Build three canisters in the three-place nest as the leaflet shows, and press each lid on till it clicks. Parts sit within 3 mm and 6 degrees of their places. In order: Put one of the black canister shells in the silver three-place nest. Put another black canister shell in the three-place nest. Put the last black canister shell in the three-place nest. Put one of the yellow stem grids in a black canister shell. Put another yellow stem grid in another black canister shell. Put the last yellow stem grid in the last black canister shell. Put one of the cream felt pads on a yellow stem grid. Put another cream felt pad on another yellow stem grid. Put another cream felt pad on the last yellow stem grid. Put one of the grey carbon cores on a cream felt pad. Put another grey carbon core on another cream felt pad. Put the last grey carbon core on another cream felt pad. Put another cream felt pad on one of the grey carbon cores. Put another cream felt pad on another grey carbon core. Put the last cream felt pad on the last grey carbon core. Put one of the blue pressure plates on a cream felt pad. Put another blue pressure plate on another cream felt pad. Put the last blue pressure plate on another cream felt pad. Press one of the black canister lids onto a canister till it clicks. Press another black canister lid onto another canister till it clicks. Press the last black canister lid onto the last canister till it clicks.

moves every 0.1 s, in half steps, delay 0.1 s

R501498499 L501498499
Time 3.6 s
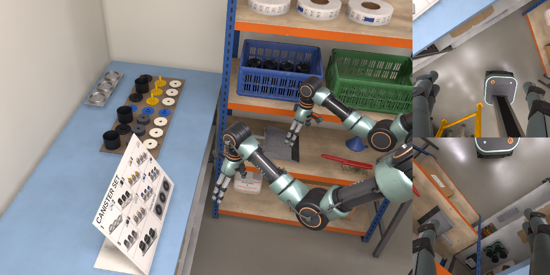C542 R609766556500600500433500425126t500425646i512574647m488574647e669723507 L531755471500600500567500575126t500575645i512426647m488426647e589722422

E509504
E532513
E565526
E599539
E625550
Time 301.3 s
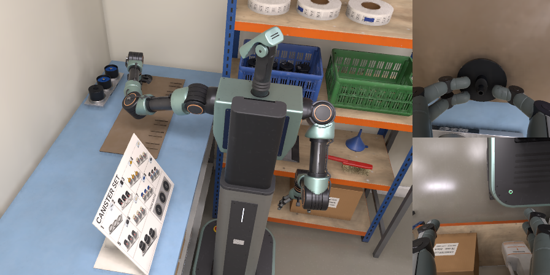C542 R627890556500600500401500517126t500425646i512574647m488574647e617790489 L417804669489599506484504401030t500524630i512477630m488477630e434758588

L503500497
Lt500496500i500504500m500504500
Lt500495500i500505500m500505500
hold
Li500504500m500505500
Lt500498500i500504500m500505500
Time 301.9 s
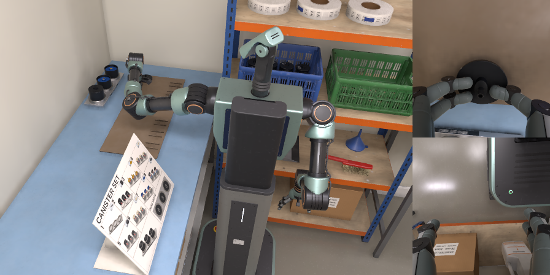C542 R627890556500600501401500517126t500425646i512574647m488574647e617790489 L417805669489599506484504401022t500520629i512481630m488481630e434758588

Li500504500m500505500
Lt500497500i500504500m500505500
Lt500497500i500499500m500505500
Lt500496500m500505500
Lt500501500i500500501m500500499
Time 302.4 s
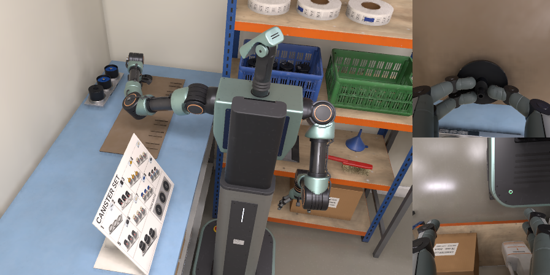C542 R627890556500600501401500517126t500425646i512574647m488574647e617790489 L418805669489599506484504401014t500517629i512484630m488487631e434758588

Lt500500499i500503500m500501499
Lt500498498i500505499m500502498
Li500504499
Lt500497499m500503499
Lt500497499
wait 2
L499482499t500497499i500503499m500503499
L493464496
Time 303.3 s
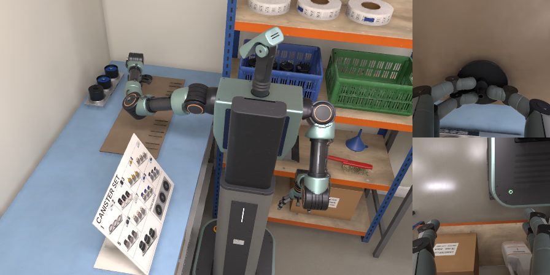C542 R627890556500600500401500517126t500425646i512574647m488574647e617790489 L418805669489599506484504401012t500516629i512485630m488489630e434758588

L476448490
L458440482
L434440475
L414440469500502500500
L409448466
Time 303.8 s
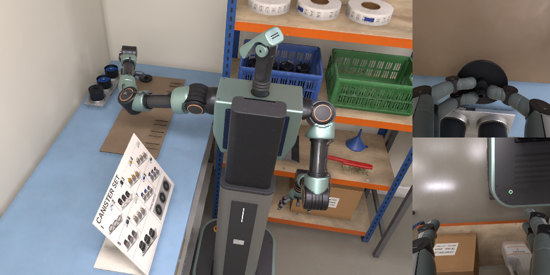C542 R627890556500600500401500517126t500425646i512574647m488574647e617789489 L408793666489599506484504401012t500516629i512485630m488489630e429749586

L404450464
L403454466501500501500
L403458466
L413466467
L424472470
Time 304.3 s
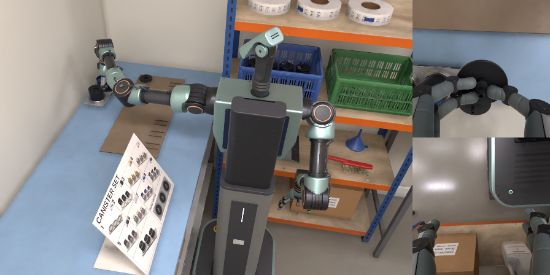C542 R627890556500600501401500517126t500425646i512574647m488574647e617789489 L382780657490599507483505402012t500516629i512485630m488489630e427739586

L442478478
L458484485
L478490491
L494494497
hold
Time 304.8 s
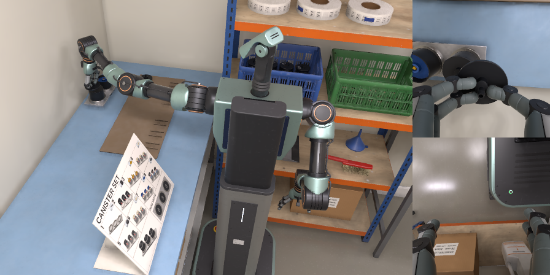C542 R627890556500600501401500517126t500425646i512574647m488574647e617789489 L368776652490599507483505402012t500516629i512485630m488489630e430736594

L501496499499502501500
hold
hold
hold
B506494500
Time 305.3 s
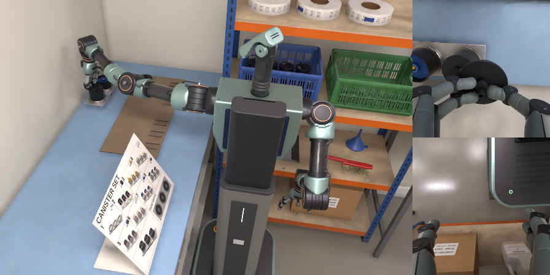C542 R627890556500600500401500517126t500425646i512574647m488574647e617790489 L368776652489599506482504402012t500516629i512485630m488489630e431735595

B516483500
B527472500
L515492507 B533465500
B536462500
B532467500
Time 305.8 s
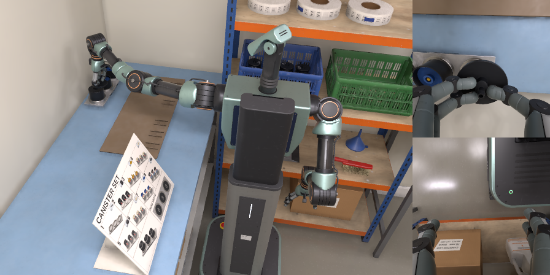C542 R636890562500600501401500517126t500425646i512574647m488574647e629789497 L376776657490599506482504402012t500516629i512485630m488489630e442736603

B523476500
B512488500
B506503500
B512517500
L494504500501500499500 B523529499
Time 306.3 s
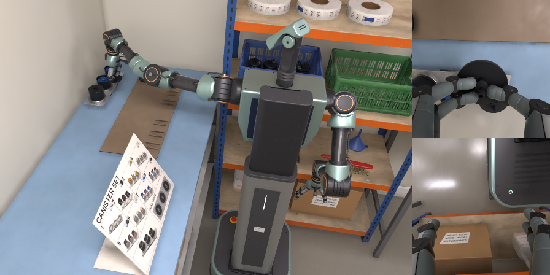C542 R651890573499600500401499517126t500425646i512574647m488574647e640789506 L393775669489599506482504402012t500516629i512485630m488489630e454735612

B531537499
B535540499
L501502504 B533537500
B526530500
B515518500
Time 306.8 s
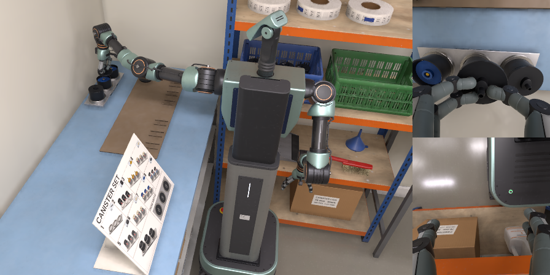C542 R634890592500600500401500517126t500425646i512574647m488574647e625790524 L375777688490599506482504402012t500516629i512485630m488489630e439736630

hold
hold
hold
hold
hold
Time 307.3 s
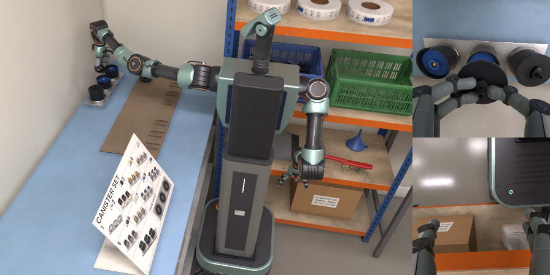C542 R631890595500600501401500517126t500425646i512574647m488574647e621789528 L372775691489599507482504402012t500516629i512485630m488489630e434735634

hold
hold
hold
hold
hold
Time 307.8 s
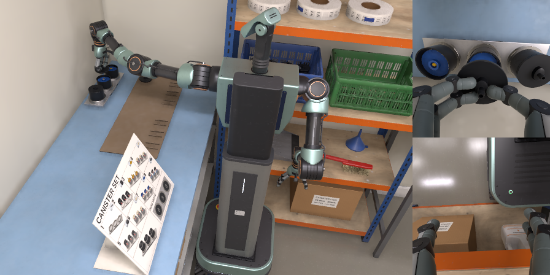C542 R631890596500600500401500517126t500425646i512574647m488574647e621790529 L372776692489599506482504402012t500516629i512485630m488489630e435736635

L501514499
L503528497
L501528496
L501518496
L503510497
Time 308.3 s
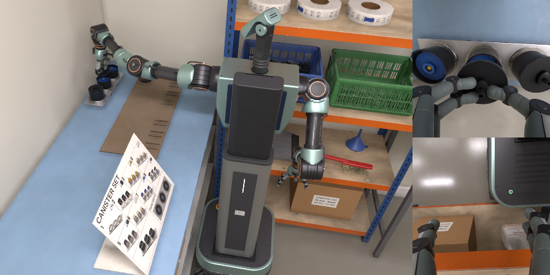C542 R631890596500600501401500517126t500425646i512574647m488574647e621790529 L372780692489599506482504402012t500516629i512485630m488489630e434737633

hold
hold
hold
L501506496500494506500
L504518496500490511500
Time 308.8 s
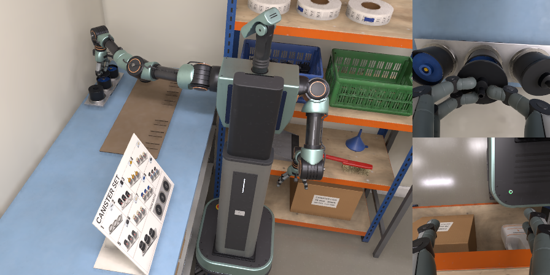C542 R631890596500600501401500517126t500425646i512574647m488574647e621790529 L372782691489599506482504402012t500516629i512485630m488489630e434738632

L506526497500492508500
L504526499
L503522500
L501514499
L503506497
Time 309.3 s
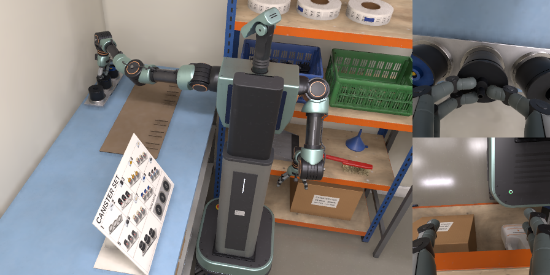C542 R631890596500600501401500517126t500425646i512574647m488574647e621789529 L372789691484599505487503401012t500516629i512485630m488489630e432741627

hold
hold
L501510499
L501518499
L503526497
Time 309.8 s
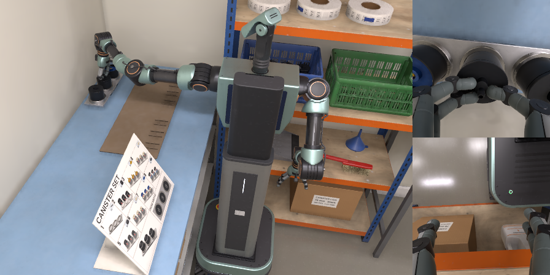C542 R631890595500600501401500517126t500425646i512574647m488574647e621789529 L372789691484599506487504401012t500516629i512485629m488489630e432741627

L501534499
L503540500
L503544500
L503544500
hold
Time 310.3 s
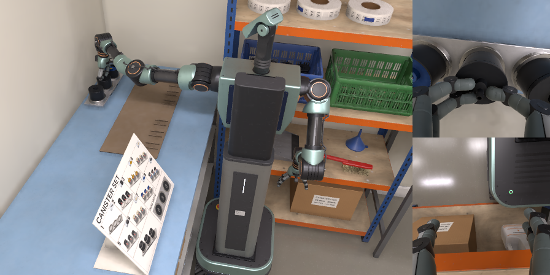C542 R631890595499600501401499517126t500425646i512574647m488574647e621789529 L372790691483598507487505401012t500515626i512484627m488488630e432741627

hold
L503528500
L503514500
L503502500
L503492500
L503488500
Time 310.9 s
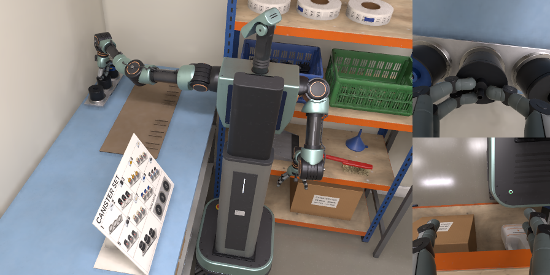C542 R631890596500600501401500517126t500425646i512574647m488574647e621790529 L372790691485599506487504401012t500515628i512485628m488488630e432741627

L503486500
L503488497t500496498
hold
hold
hold
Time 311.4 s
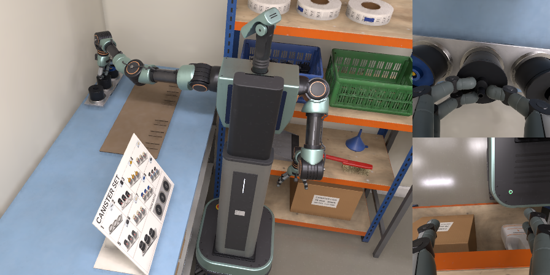C542 R631890595500600500401500517126t500425646i512574647m488574647e621789528 L372788691484599505487503401012t500516629i512485630m488489631e432740627

L501500499
L503502500
L503502500
L501500499t500497499m500502500
L501500499t500499500i500501500m500501500
Lt500501500i500499500m500499500
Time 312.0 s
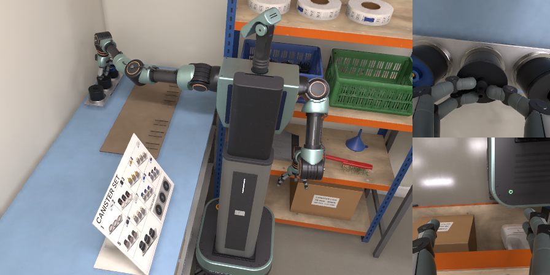C542 R631890596500600501401500517126t500425646i512574647m488574647e621789529 L372789691484599506487503401012t500516629i512485630m488489631e432741627

Lt500502499i500497500m500498499
Lt500503499i500496500m500496499
Lt500505500i500495500m500495499
Lt500506500i500492501m500491500
Lt500504501i500492502
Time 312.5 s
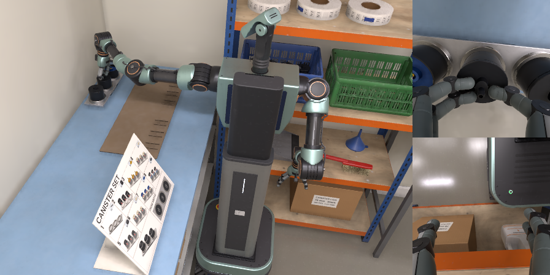C542 R631890596500600501401500517126t500425646i512574647m488574647e621789529 L372789691484599506487503401018t500519629i512483629m488485630e432741628

Li500493502
Li500494502m500498500
hold
hold
hold
L501486499i500497502
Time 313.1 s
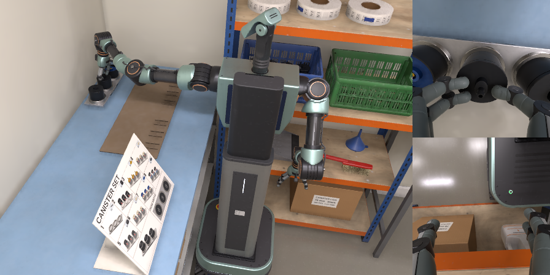C542 R631890595500600501401500517126t500425646i512574647m488574647e621789529 L372789691484599506487504401029t500523629i512476630m488478631e432741628

L504472499t500501500i500496502m500499500
L517462506501500501500i500500501
L535462513503500503500i500504499
L559478524503502506500m500499500
L580496534504502507500
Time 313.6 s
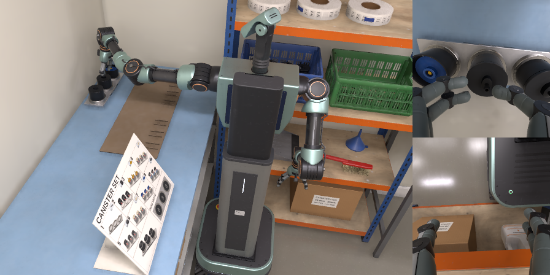C542 R631890596500600501401500517126t500425646i512574647m488574647e621790529 L377782694482598507487504401031t500524629i512475631m488478631e431739625

L593510541506502506500
L594514543506502506500
L594516543506502506500
L594518543506502506500
L590518541506502506500
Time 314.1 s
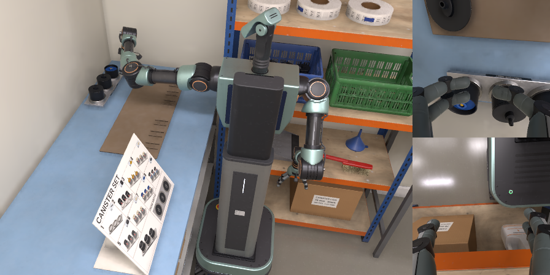C542 R631890595500600501401500517126t500425646i512574647m488574647e621790529 L398785704476597510485507401030t500524629i512477631m488477631e430740621

L590520541506502506500
L577520537506500506500
L569520531504500504500
L552518522503502503500
L535516513503502503500
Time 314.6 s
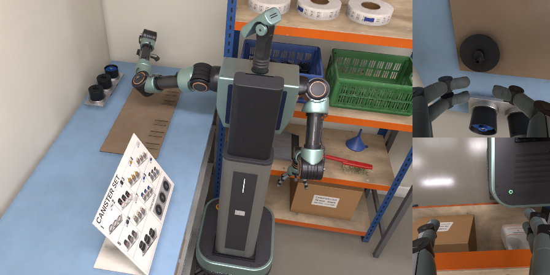C542 R631890596500600500401500517126t500425646i512574647m488574647e621790529 L419791715472595515483511402030t500524629i512477631m488477631e438757629

L517508506
L507502502
hold
hold
L501512496
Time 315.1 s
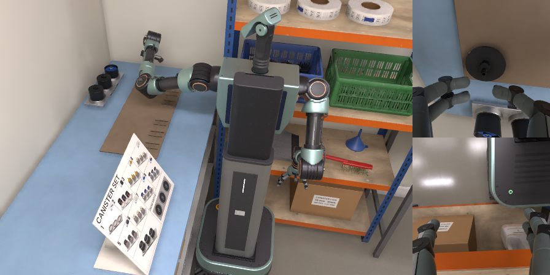C542 R631890596500600500401500517126t500425646i512574647m488574647e621789529 L424794717471594516482511402030t500524629i512477631m488477631e442761631

L501528496
L501538496
L501538499
L501530499
L501520499
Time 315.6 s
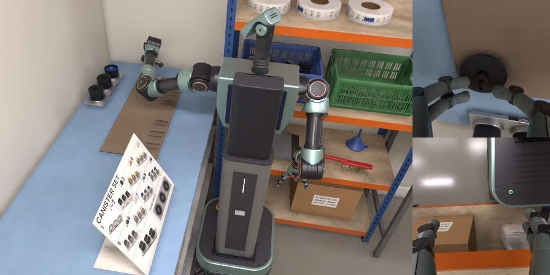C542 R631890596500600501401500517126t500425646i512574647m488574647e621790529 L424801717471594516482511402030t500524629i512477631m488477631e442764630

L501508499
hold
Lt500501501
Lt500497501i500504500m500504500
Li500505500m500505500
Lt500496501i500505500m500505500
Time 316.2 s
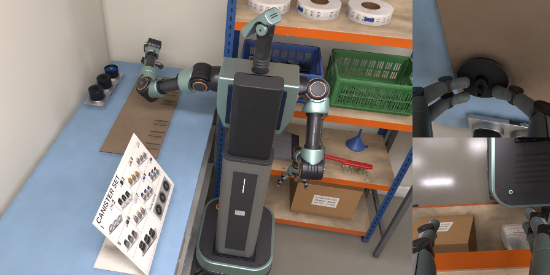C542 R631890595500600501401500517126t500425646i512574647m488574647e621789529 L424804717471594516482511402029t500523629i512477631m488477631e443765630

Lt500497500i500505500m500505500
Lt500497500i500505500m500505500
Li500505500m500505500
Lt500497500i500505500m500505500
Lt500497500i500502500m500505500
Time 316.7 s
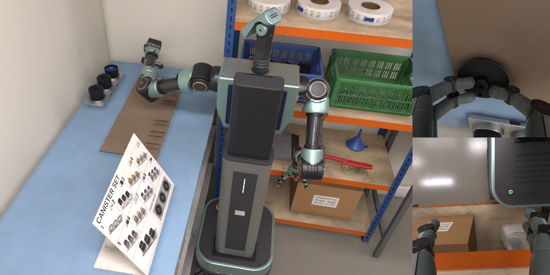C542 R631890596500600501401500517126t500425646i512574647m488574647e621790529 L424804717471594516482512402017t500519629i512484630m488485631e443765630

Lt500496500i500499500m500505500
Lt500501500m500505500
Lm500505500
Lm500505500
Lt500498499i500501500m500500499
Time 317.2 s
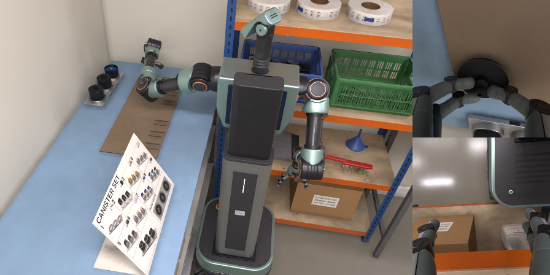C542 R631890596500600501401500517126t500425646i512574647m488574647e621790529 L424804717471594516482512402012t500517629i512483630m488492631e443765630

Lt500496499i500502500m500501498
Lt500495498
Lt500496499i500503500m500502499
Li500504499
hold
Lt500496499
L501498499
L500486497
L496470499
L480452500
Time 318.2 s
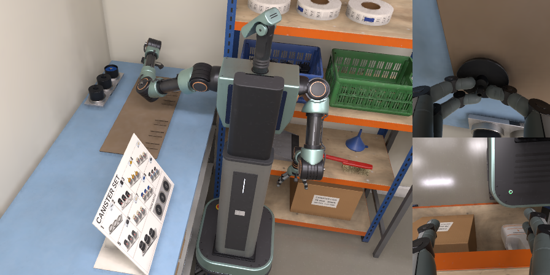C542 R631890596500600501401500517126t500425646i512574647m488574647e621790529 L424804717471594516482511402010t500515629i512484630m488493630e443764630

L463444499
L439444500
L421446502499500501500
L408450503
L405456503
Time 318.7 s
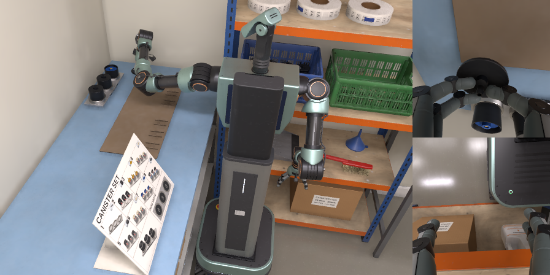C542 R631890596500600501401500517126t500425646i512574647m488574647e621789529 L414792717471594516482511402010t500515629i512484630m488493630e440757632

L402460503503502503500
L404464504
L412474501
L425482503
L441490502
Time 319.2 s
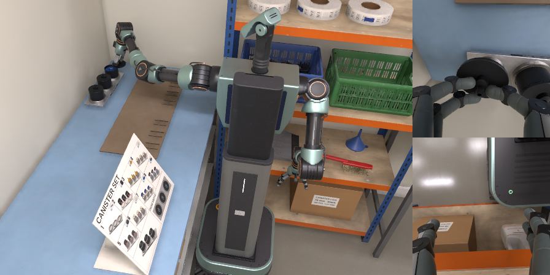C542 R631890596500600501401500517126t500425646i512574647m488574647e621789529 L386782718471594517481512402010t500515629i512484630m488493630e442747642

L460498502
L479498498
hold
hold
hold
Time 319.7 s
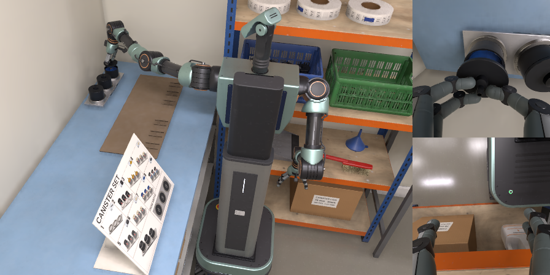C542 R631890596500600500401500517126t500425646i512574647m488574647e621789529 L376781719470594517481511402010t500515629i512484630m488493630e445738649

L501508499501494504500
L501518499503488506500
L501526499501490504500
L501526499501496501500
L503522497
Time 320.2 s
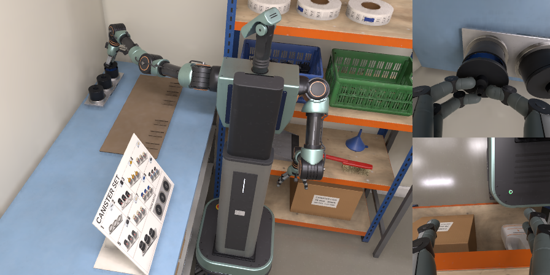C542 R631890596500600500401500517126t500425646i512574647m488574647e621789529 L376785719466593516487512402010t500515629i512484630m488493630e445742648

L501512496
L501504499
hold
hold
L501508499
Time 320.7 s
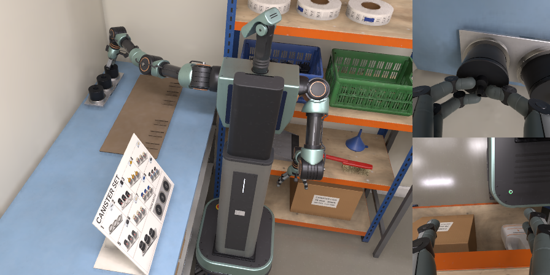C542 R631890596500600501401500517126t500425646i512574647m488574647e621789529 L376788719466593516487512402010t500515629i512484630m488493631e445743648

L500518497t500496498m500502500
L503526497
L501534499
L501542499t500497499m500503498
L503546500
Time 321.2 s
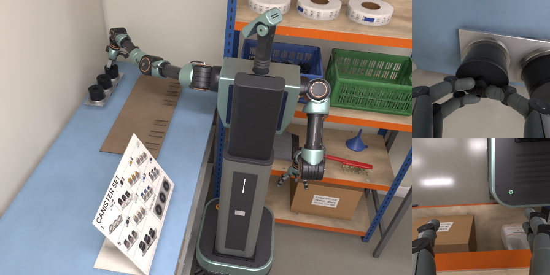C542 R631890595500600501401499517126t500425646i512574647m488574647e621789529 L376789719465592517487513402010t500514628i512483629m488492630e445743648

hold
hold
L503528500
L503514500
L503502500
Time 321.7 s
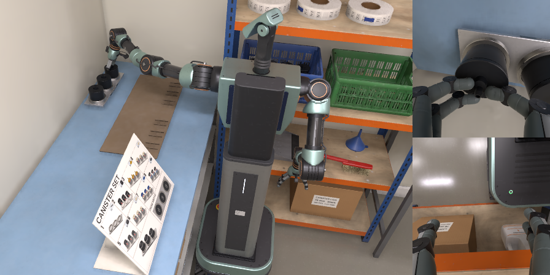C542 R631890595499600501401499517126t500425646i512574647m488574647e621790529 L376789718465592517487514402010t500514627i512483628m488492629e445743648

L503492500
L503486500
L501484499
L503486497
hold
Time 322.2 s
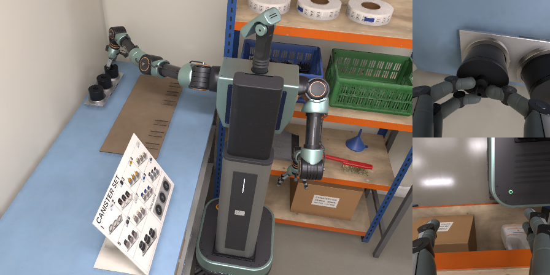C542 R631890596500600500401500517126t500425646i512574647m488574647e621790529 L376788719467593516487512402010t500515629i512484630m488493630e445743648

hold
hold
L500500497500498500500
L500504497500496500500t500496498m500502499
hold
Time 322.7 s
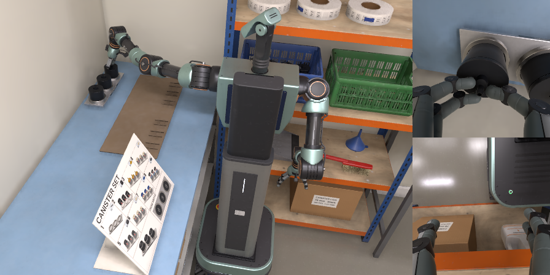C542 R631890596500600500401500517126t500425646i512574647m488574647e621789529 L376788719466593515488512401010t500515629i512484630m488493630e445743648

L501500496t500497498i500502499m500501499
Lt500499500i500501500m500501500
Lt500501500i500499500m500499500
Lt500503500i500498500m500498500
Lt500504500i500497500m500496500
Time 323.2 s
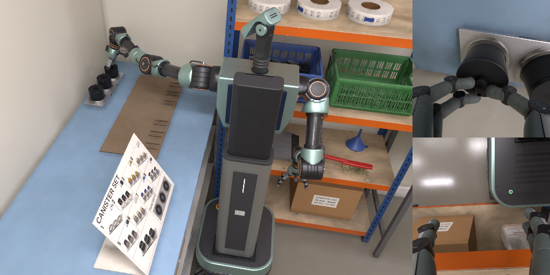C542 R631890596500600501401500517126t500425646i512574647m488574647e621789529 L376789719466593515489512401011t500515629i512483630m488492631e446743648

Lt500505500i500496500m500495500
Lt500506500i500492500m500488500
Lt500505501
Li500497500
Li500502500m500496500
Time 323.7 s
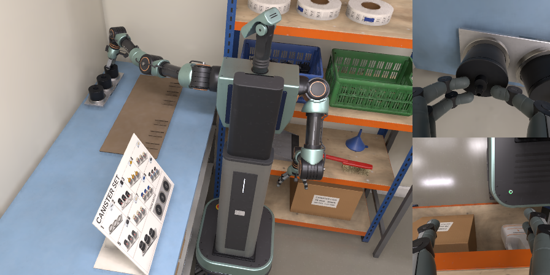C542 R631890596500600500401500517126t500425646i512574647m488574647e621789529 L376789719466593515489512401027t500522629i512475630m488481631e446743648

Lt500502500
hold
hold
hold
L501482499
L503462497t500506501i500496501m500495500
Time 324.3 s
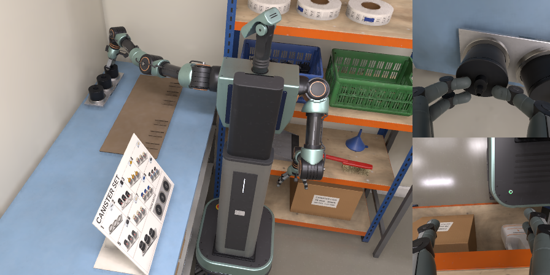C542 R631890596500600500401500517126t500425646i512574647m488574647e621789529 L376789719466593515489512401028t500523629i512478630m488479631e446743648

L509440494t500512502i500487504m500487503
L516428490t500512504i500487505m500487505
L533436482t500508503m500490504
L550448474t500503502
L560460467
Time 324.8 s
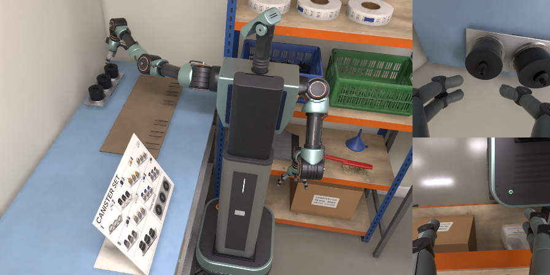C542 R631890596500600500401500517126t500425646i512574647m488574647e621789529 L378776718466593515489512401050t500534632i512467634m488467634e443742646

L570470463501500499500
L573482463
L561490468t500501501
L544496477
L523498489
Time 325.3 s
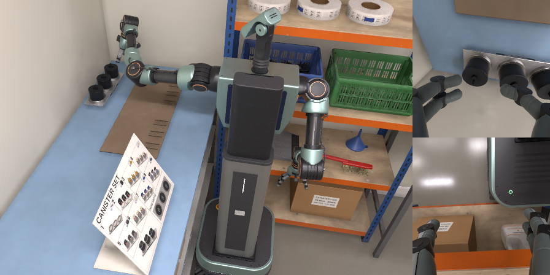C542 R631890595500600501401500517126t500425646i512574647m488574647e621789529 L396769709465592516488513401054t500536634i512465635m488465635e432742627

L507498496
L501498499499500499500
hold
hold
hold
